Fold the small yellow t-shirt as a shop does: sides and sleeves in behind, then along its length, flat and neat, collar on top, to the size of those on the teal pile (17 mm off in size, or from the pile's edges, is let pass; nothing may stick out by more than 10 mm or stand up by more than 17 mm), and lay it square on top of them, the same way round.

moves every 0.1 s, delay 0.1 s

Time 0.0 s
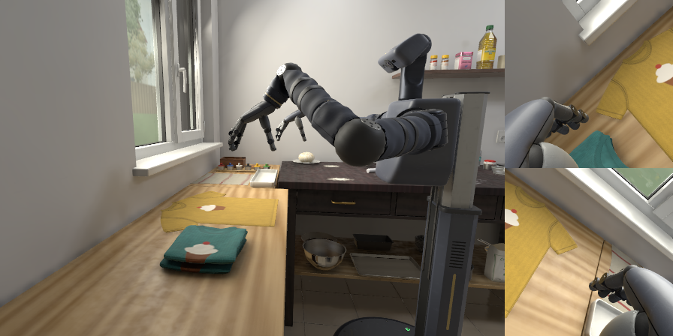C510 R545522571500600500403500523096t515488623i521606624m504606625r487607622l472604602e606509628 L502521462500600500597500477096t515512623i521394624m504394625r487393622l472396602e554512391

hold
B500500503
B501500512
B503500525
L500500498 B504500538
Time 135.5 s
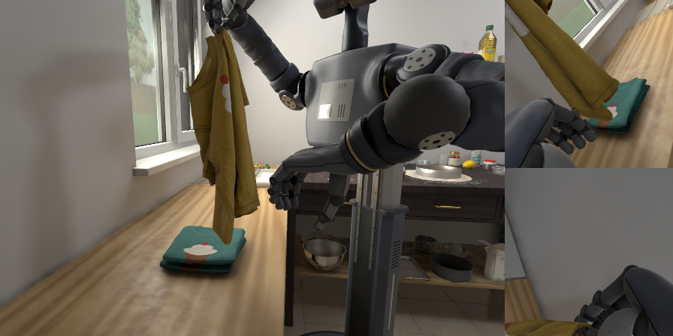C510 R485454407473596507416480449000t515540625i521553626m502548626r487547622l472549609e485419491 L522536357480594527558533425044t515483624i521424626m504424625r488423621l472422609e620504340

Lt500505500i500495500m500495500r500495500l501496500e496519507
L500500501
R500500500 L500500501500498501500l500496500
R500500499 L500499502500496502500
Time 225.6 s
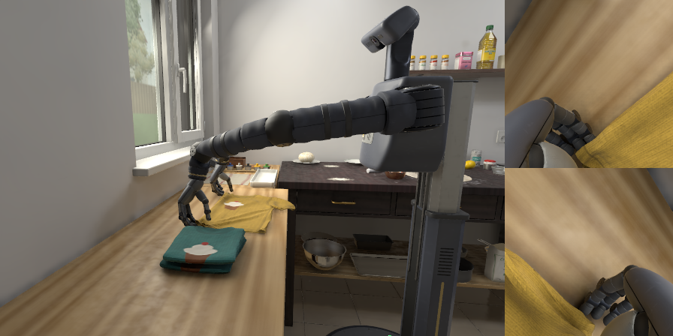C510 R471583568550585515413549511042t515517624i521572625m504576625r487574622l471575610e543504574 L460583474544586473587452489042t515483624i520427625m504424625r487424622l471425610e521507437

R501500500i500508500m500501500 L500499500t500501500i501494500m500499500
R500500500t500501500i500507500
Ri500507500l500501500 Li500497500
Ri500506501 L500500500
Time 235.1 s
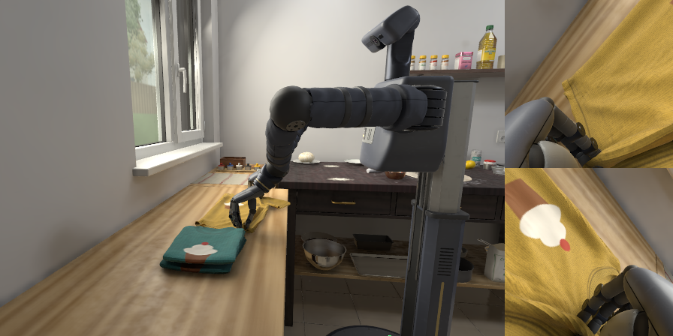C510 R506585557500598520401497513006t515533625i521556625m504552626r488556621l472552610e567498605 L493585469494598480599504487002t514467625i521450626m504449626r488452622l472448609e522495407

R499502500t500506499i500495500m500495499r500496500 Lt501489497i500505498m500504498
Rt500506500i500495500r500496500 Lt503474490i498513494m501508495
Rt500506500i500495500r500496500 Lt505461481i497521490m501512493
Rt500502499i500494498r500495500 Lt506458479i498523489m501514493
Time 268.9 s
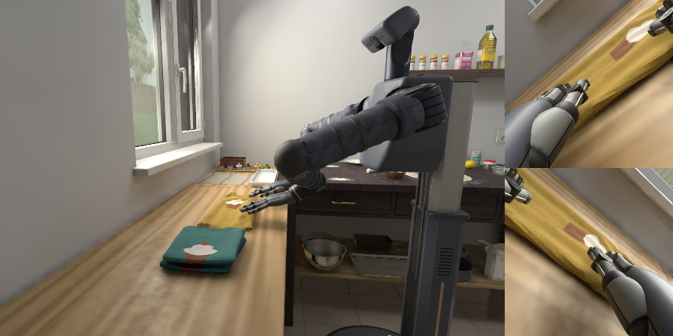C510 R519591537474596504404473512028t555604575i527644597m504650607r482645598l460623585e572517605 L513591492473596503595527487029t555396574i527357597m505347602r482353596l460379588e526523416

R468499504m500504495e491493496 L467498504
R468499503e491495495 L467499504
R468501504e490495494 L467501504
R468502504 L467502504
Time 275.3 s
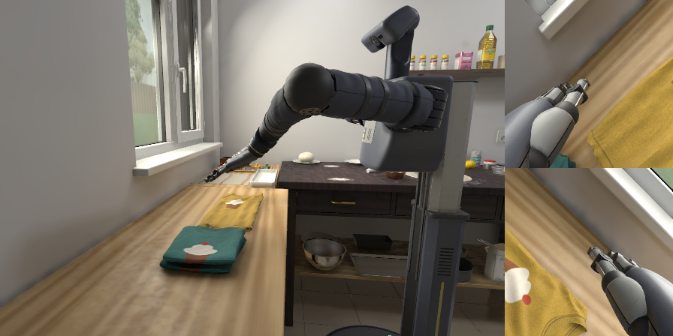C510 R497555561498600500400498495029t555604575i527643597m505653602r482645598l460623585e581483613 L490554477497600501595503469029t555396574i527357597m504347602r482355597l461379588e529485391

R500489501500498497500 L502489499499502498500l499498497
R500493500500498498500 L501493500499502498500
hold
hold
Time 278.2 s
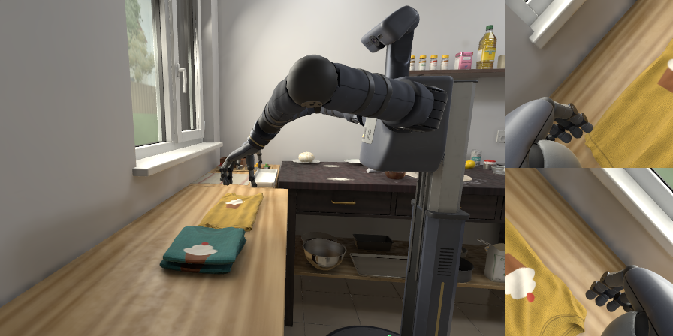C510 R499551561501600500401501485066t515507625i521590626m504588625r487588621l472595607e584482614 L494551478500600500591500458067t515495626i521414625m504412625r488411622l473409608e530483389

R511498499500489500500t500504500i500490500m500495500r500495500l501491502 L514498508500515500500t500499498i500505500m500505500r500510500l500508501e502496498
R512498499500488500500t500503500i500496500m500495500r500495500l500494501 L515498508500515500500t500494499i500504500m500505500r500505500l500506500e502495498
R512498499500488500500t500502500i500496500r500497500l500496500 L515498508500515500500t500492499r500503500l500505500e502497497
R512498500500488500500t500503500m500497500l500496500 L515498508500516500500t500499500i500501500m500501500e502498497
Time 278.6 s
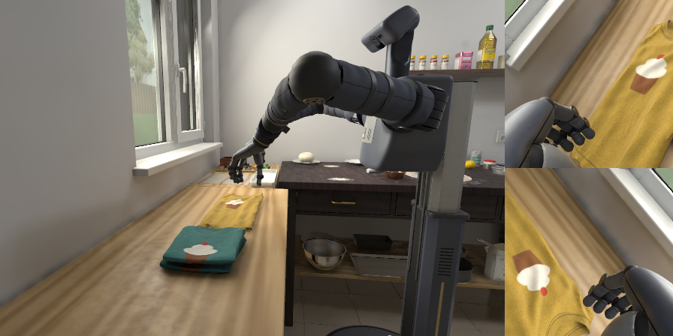C510 R504550561501600500405500468052t515513625i521580626m504580625r487580621l473585609e589483616 L500550481500600500579500439055t515490624i521421625m504420626r488420622l473418609e531482388

R512498500500488500500t500503500l500496500 L514498508500516500500t500492499i500506499m500504499l500501500e502497497
R512498499500488500500t501514498i500492499m500496499 L514498508500516500500t500497500i500501500m500501500e501497499
R511498499500488500500t500501500i501500500m500499500 L515499508500515500500t500490500i500504500m500503500e501497498
R511498500500489500500i500502500 L515498507501515500500t500499500i500497500m500499500
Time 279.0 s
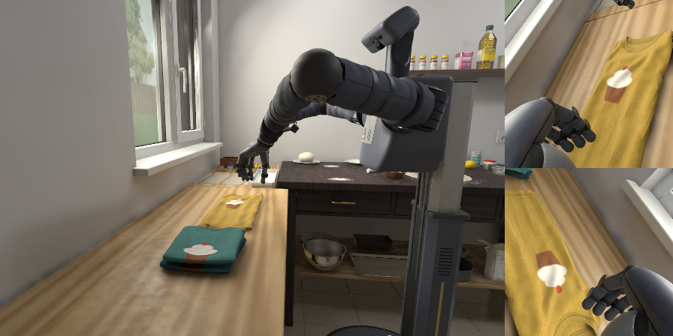C510 R509549560500600500413500451039t516522624i521574625m504577625r487579621l473581610e593484618 L506549485499600500562500422047t515485624i521424625m504422625r488421622l472419609e531480388

R510498500500490500500i500504500m500502500 L513498507500513499500i500498500
R508498499499491500500m500501500 L510498506500511500500t500502500
R506499499499494500500 L507499504500508500500
R504500500500496499500 L505500502500505499500
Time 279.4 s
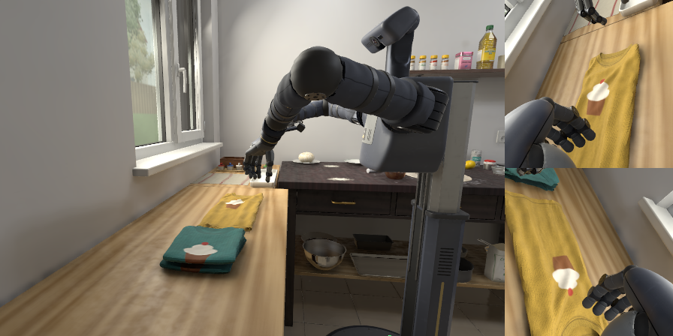C510 R513549560500600499419500441047t515516625i521578625m504578625r487579621l473581610e596486619 L511549487500600500548500412048t515485624i521422625m504422625r488421622l472419609e531480388

L502500501
R501500500 L501500501500501500500
Re499496499 L500500500
hold
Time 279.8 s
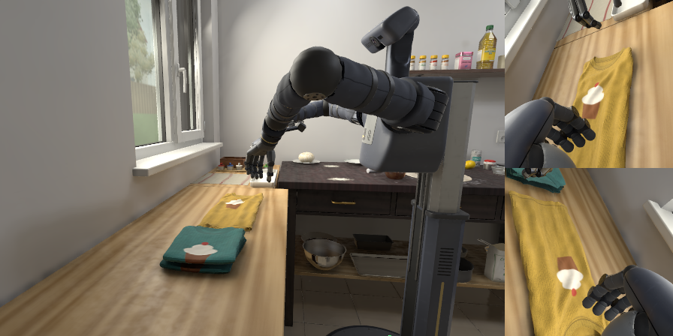C510 R513549560501600500421501439047t515516625i521578625m504578625r487579621l473581610e596485619 L511549488500600500546500411048t515485624i521422625m504422625r488421622l472419609e531480389

hold
hold
B500500502
B501500509
B501500520
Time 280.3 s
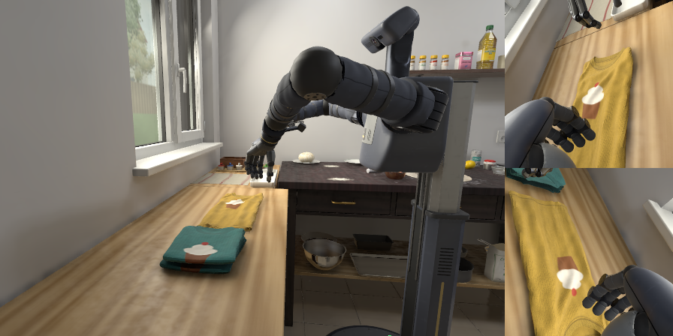C510 R513549560501600500421501439047t515516625i521578625m504578625r487579621l473581610e595485618 L511549487500600500546500411048t515485624i521422625m504422625r488421622l472419609e532480388

R499500499 B502500531
L500500498 B503500541
R499499498 B503500549
B503500557
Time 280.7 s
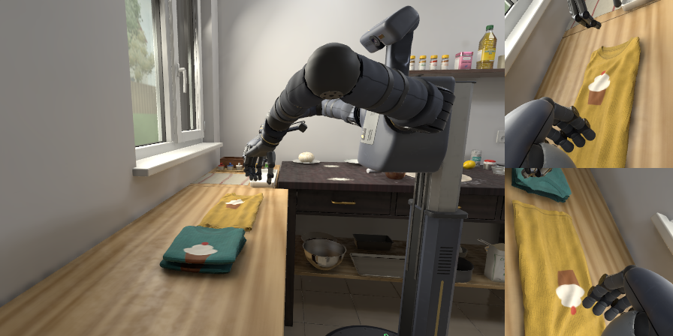C510 R505549548501600500427500431047t515516625i521578625m504578625r487579621l473581610e578484614 L510549476500600500555500417048t515485624i521422625m504422625r488421622l472419609e542480377

R500500499 B504500564
B505500570
R500500499 L500500499 B505500575
L500500498 B505500578
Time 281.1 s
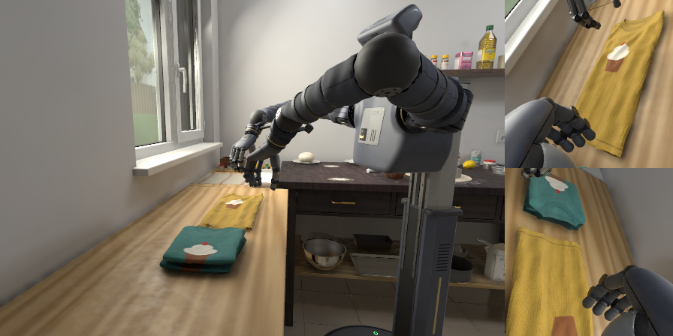C510 R492549523501600500442501418047t515516625i521578625m504578625r487579621l473581610e550484601 L512549453500600500570500429048t515485624i521422625m504422625r488421622l472419609e563480362

B506500580
R501499499500499501500 B506500581
B505500580
R500500500500500500500 B505500578
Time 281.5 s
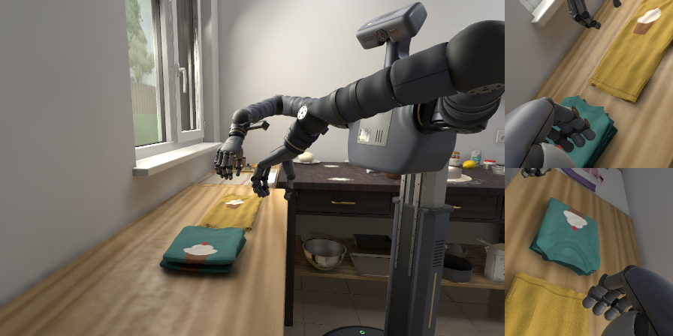C510 R483549489500600500464500407047t515516625i521578625m504578625r487579621l473581610e521484579 L520549426500600500585500448048t515485624i521422625m504422625r488421622l472419609e591480350

B505500574
B505500570
B504500564
R501500501 L500500501 B504500556
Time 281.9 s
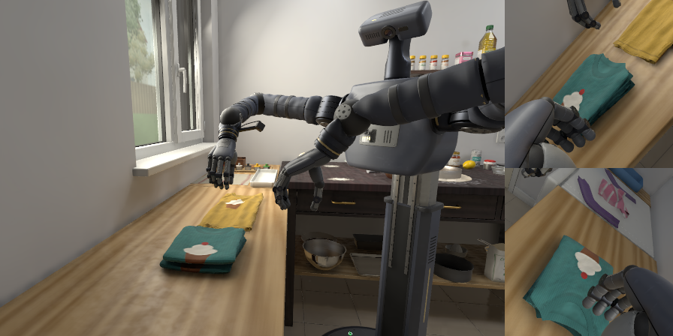C510 R483549458501600500485501401047t515516625i521578625m504578625r487579621l473581610e501484555 L532549404500600500595500468048t515485624i521422625m504422625r488421622l472419609e618480346

B503500548
R500500502 B503500539
L499499501 B502500529
B501500519
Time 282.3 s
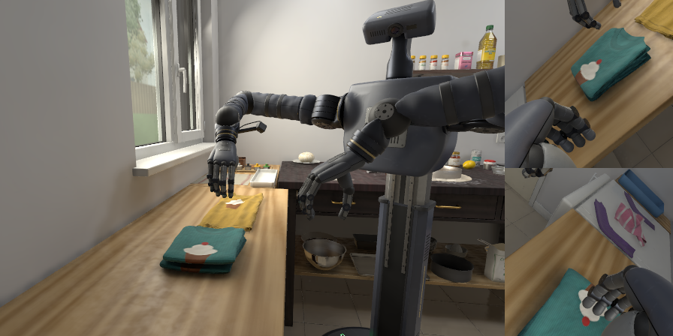C510 R487549439500600501498501400047t515516625i521578625m504578625r487579621l473581610e492485539 L542549392500600500598500481048t515485624i521422625m504422625r488421622l472419609e633480346

L499500501
R500499502 B503500497
B507500483
B512500470
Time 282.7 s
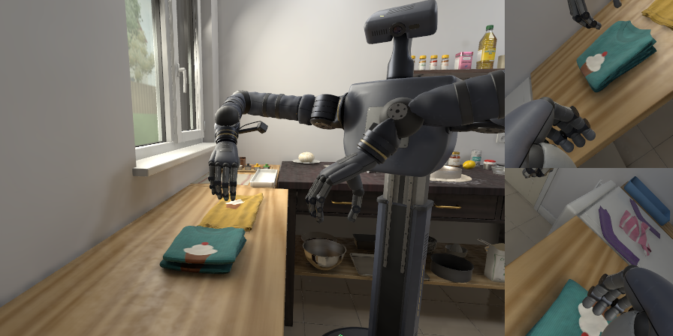C510 R487549437500600500500500400047t515516625i521578625m504578625r487579621l473581610e491485539 L543549391500600500598500482048t515485624i521422625m504422625r488421622l472419609e631480345

R497502500 L497501500 B517499458
B522499448
R498501501500501500500 L498500501 B526499439
B529498433
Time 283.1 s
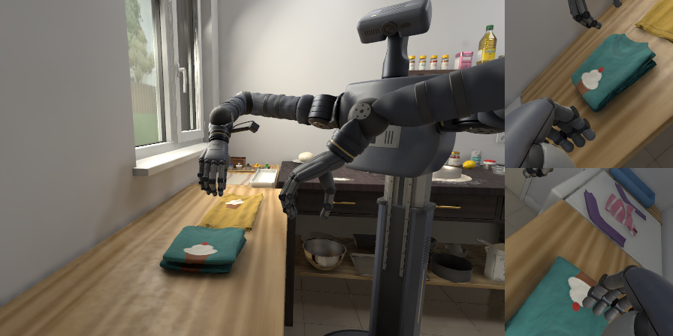C510 R476549450500600500486500401047t515516625i521578625m504578625r487579621l473581610e495485552 L525549396500600500595500469048t515485624i521422625m504422625r488421622l472419609e604480339

R500500501 B530498427
R500500501 B531498425
B531498426
B531498427
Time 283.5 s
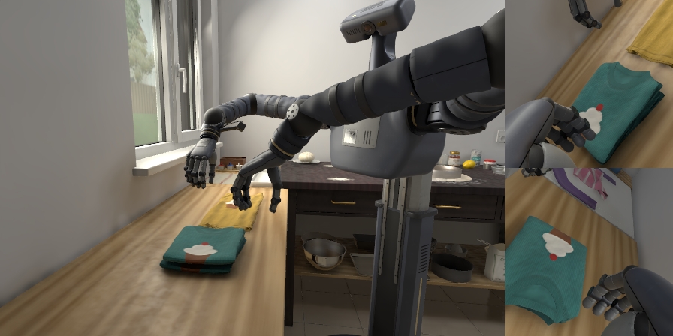C510 R463549474500600500464501407047t515516625i521578625m504578625r487579621l473581610e504485569 L499549411500600500586500449048t515485624i521422625m504422625r488421622l472419609e563480337

B529498432
B525498439
B521499448
B517499459
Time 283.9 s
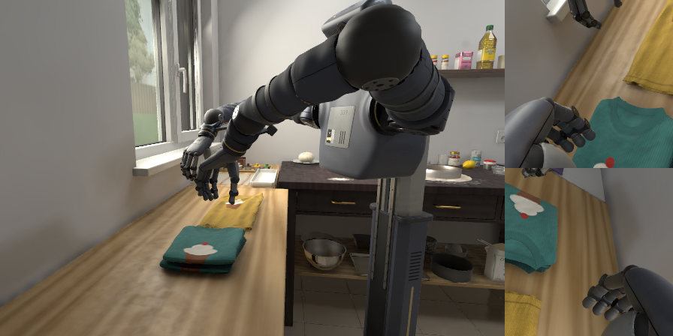C510 R455549497501600500446501416047t515516625i521578625m504578625r487579621l473581610e515485582 L479549428500600500574499433048t515485624i521422625m504422625r488421622l472419609e529480343

R502499499 B512499470
R501499498 B507499483
R501499498 L502500498
hold
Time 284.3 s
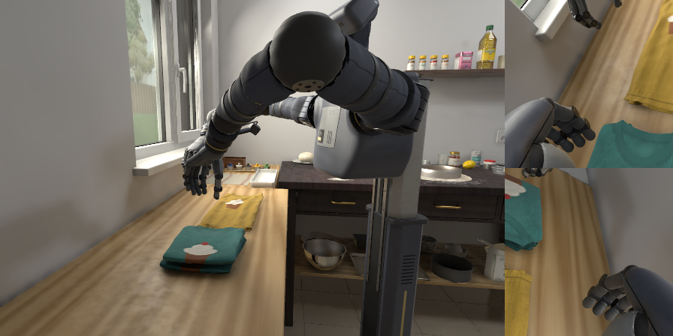C510 R454549506501600500440500420047t515516625i521578625m504578625r487579621l473581610e518485585 L472549436500600499569499427048t515485624i521422625m504422625r488421622l472419609e519480346

R501499499
L500499500
hold
hold
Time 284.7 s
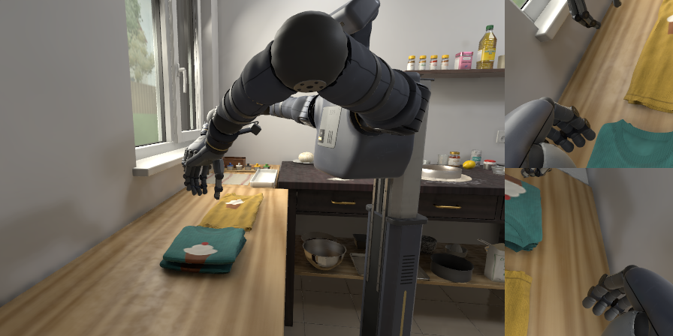C510 R454549506500600500440500420047t515516625i521578625m504578625r487579621l473581610e518485585 L473549435500600500569500428048t515485624i521422625m504422625r488421622l472419609e519480346

hold
hold
B500500500
hold
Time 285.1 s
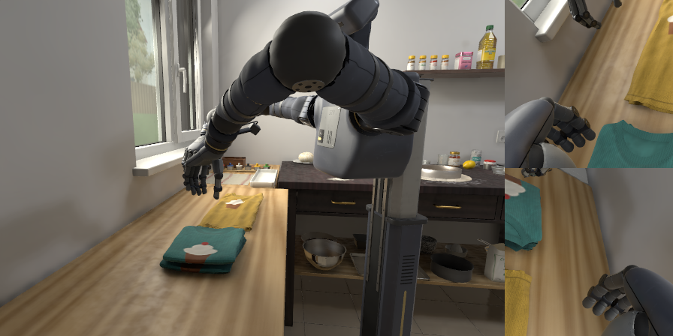C510 R454549506500600500440501420047t515516625i521578625m504578625r487579621l473581610e518485585 L473549435500600500569500428048t515485624i521422625m504422625r488421622l472419609e519480346

hold
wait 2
R501500501 L501500502500501500500
R501500502500499500500 L502500505500502500500
R502501503500498500500 L504500511500503500500
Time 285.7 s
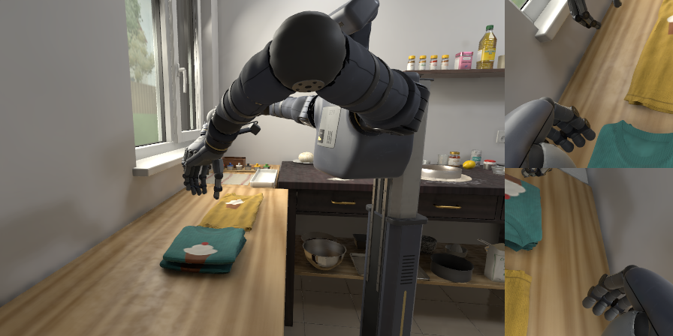C510 R454549506500600500440501420047t515516625i521578625m504578625r487579621l473581610e518485585 L473549436500600500568500427048t515485624i521422625m504422625r488421622l472419609e518480346

R502501504500497500500 L506500516500504500500
R503501506500496500500 L508500521500506500500
R504502508500495500500 L509501525500508500500
R506503509500494500500 L511501530500510500500
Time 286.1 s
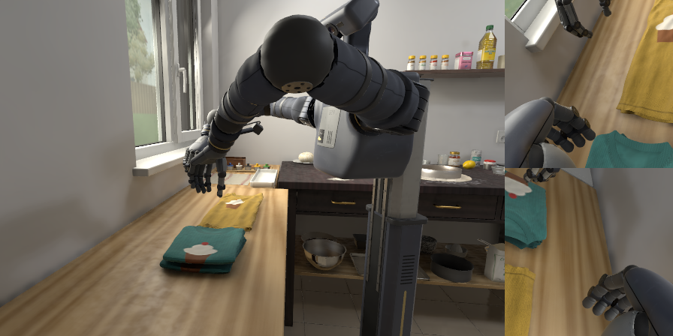C510 R455549508500600500445500417047t515516625i521578625m504578625r487579621l473581610e520486586 L476549443500600500563500422048t515485624i521422625m504422625r488421622l472419609e514480351

R506504510500493500500 L513501535500511500500e482498524
R506505511500492500500 L515502539500512500500e481498527
R507506512500491500500 L515503541500513500500e480501532
R507507512500492500500 L515504541500513500500e481503533
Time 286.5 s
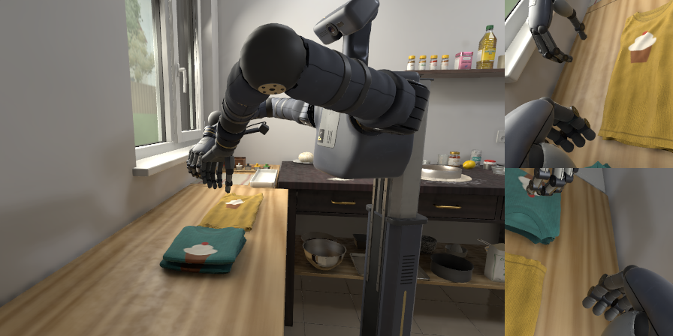C510 R458551512500600500454500411047t515516625i521578625m504578625r487579621l473581610e524488588 L481550459500600499548499412048t515485624i521422625m504422625r488421622l472419609e506480363

R507507511500492499500 L515504540501513500500e483504534
R507508511500492499500 L514505538501512500500e485505533
R506508510500493500500 L513505537501511500500e487505533
R506509508500494500500 L513506535500511500500
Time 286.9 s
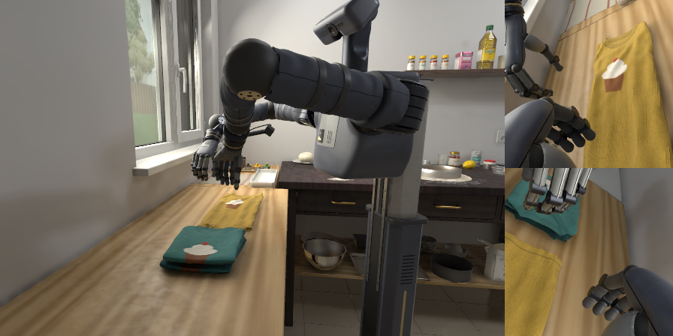C510 R461555517501600500465501406047t515516625i521578625m504578625r487579621l473581610e527490590 L488552476500600499531499405048t515485624i521422625m504422625r488421622l472419609e499481378

R506510508500494500500 L513507533500510500500
R506510507500494500500 L511507531500510500500
R505511505500495500500 L511507529501509500500
R505511503500495500500 L510507527501509500500
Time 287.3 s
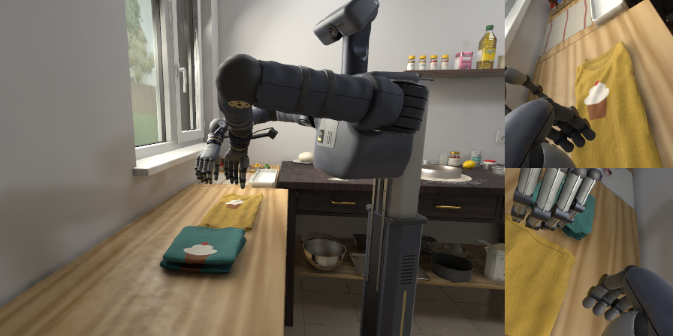C510 R464559521500600500474500403047t515516625i521578625m504578625r487579621l473581610e528492591 L493555490500600499516499401048t515485624i521422625m504422625r488421622l472419609e495485391

R504511503500496500500 L510509526500508500500
R504511502500497500500 L509509524500507500500e497515523
R504512501500497500500e497500499 L508510522500507500500e498523519
R504513499500497500500 L507510520501507500500e499529516
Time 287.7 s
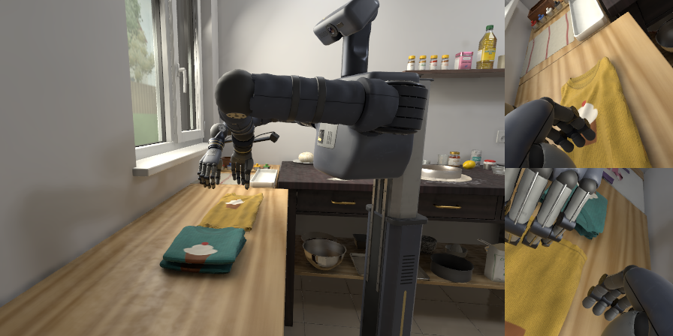C510 R465564522500600500479500402047t515516625i521578625m504578625r487579621l473581610e528493590 L497559501500600499504499400048t515485624i521422625m504422625r488421622l472419609e494492401

R503513499500497500500 L506510518501506500500e500528515
R503515499500497500500e495501498 L506513516500505500500e502531514
R503515500500498500500 L505516516500505501500e504532514
R503518500500498500500 L505522515500504501500e506536513
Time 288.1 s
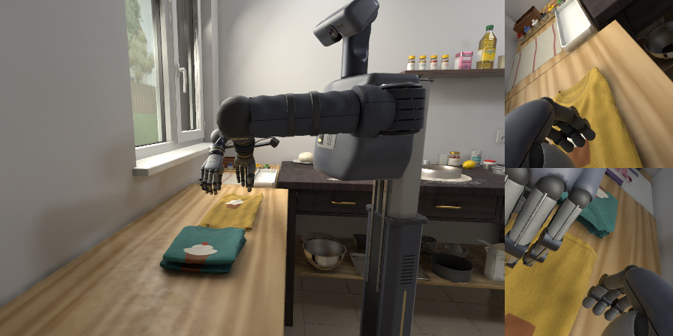C510 R467570521500600500484500401047t515516625i521578625m504578625r487579621l473581610e526493590 L500563509501600499495499400048t515485624i521422625m504422625r488421622l472419609e495505407

R503519499500498500500 L505526513500504500500e508539512
R502517499 L504525511501503500500e510538510
R502515500500499500500 L503524508501503500500e511534508
R502513500 L503522506e511530507
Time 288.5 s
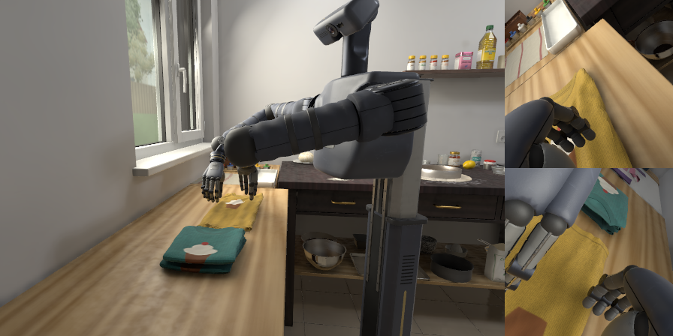C510 R468578522500600500486500401047t515516625i521578625m504578625r487579621l473581610e524495589 L502574514500600500490500400048t515485624i521422625m504422625r488421622l472419609e499521412

R502512499 L502519505500502500500e511526506
R501510500 L501515503e509520504
R501507500 L500512502e507515503
R501505500 L500508501e505509502
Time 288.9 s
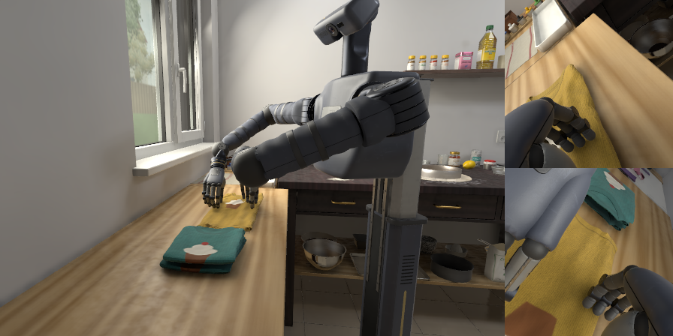C510 R468583521500600500486500401047t515516625i521578625m504578625r487579621l473581610e522496588 L502582516501600500488500401048t515485624i521422625m504422625r488421622l472419609e503531414

R501503499 L501504501
L501502500
R500500500
hold
